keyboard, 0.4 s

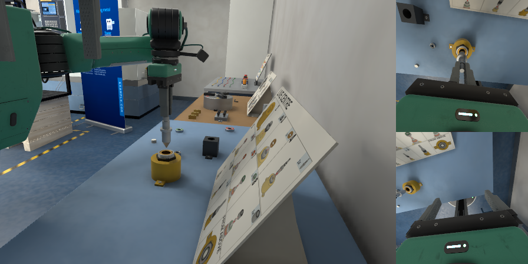R -153 4 279, 0 100 -1, -26 -1 -97, 110. L -78 155 631, 0 100 1, -25 1 -97, 11. Base. Camera 345, 1 32 95, 100 -4 0

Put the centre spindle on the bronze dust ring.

L> a1 f9 x11
